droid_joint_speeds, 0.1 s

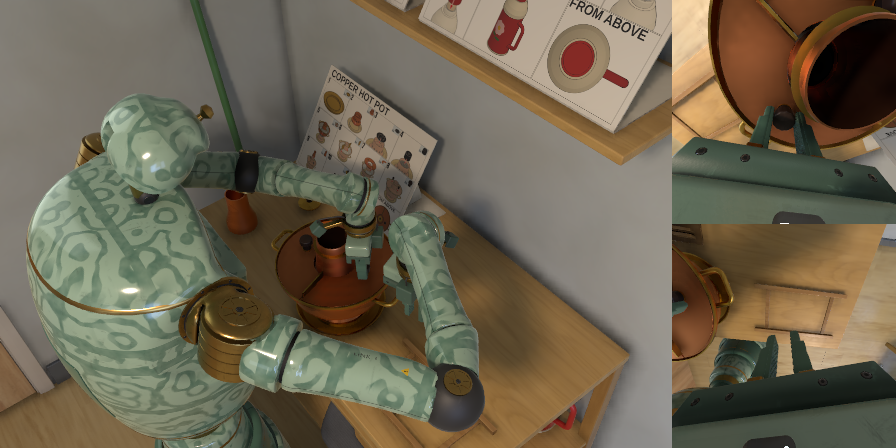R joints 78 54 -76 121 119 -116 -96, 403 -229 248, 1 0 -100, 34 -94 0, 19. L joints 62 4 -68 89 103 -132 -101, 425 -31 179, 1 -1 -100, 69 73 -1, 28. Torso joints 369. Base. Camera -120 -834 1309, 36 60 -72, 81 -58 -7

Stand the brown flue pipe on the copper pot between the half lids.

[0.00, 0.00, 0.00, 0.00, 0.00, 0.00, 0.00, 0.83, -0.01, -0.01, 0.01, -0.01, 0.01, -0.02, -0.14, 0.82, 0.000, 0.000, 0.000, 0.00]
